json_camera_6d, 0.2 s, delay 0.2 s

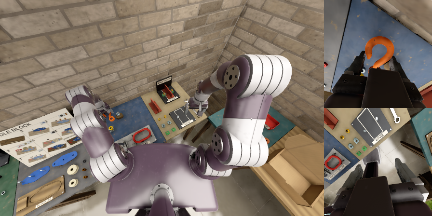R 202 25 692, 0 53 85, 100 -2 1, 94. L -465 58 930, 0 53 85, 67 -63 39, 70. Base. Camera 885, 0 -53 -85
{"right": {"position": [0.202, 0.025, 0.692], "rotation": [-0.018, -0.845, 0.534, 1.000, -0.015, 0.010], "gripper": 0.094}, "left": {"position": [-0.465, 0.058, 0.930], "rotation": [-0.740, -0.568, 0.361, 0.673, -0.626, 0.394], "gripper": 0.070}, "base": [0.000, 0.000, 0.000]}

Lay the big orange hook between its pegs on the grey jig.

{"right": {"position": [0.203, 0.025, 0.692], "rotation": [-0.018, -0.846, 0.532, 1.000, -0.014, 0.012], "gripper": 0.094}, "left": {"position": [-0.431, 0.067, 0.843], "rotation": [-0.889, -0.382, 0.252, 0.457, -0.753, 0.474], "gripper": 0.060}, "base": [0.000, 0.000, 0.000]}
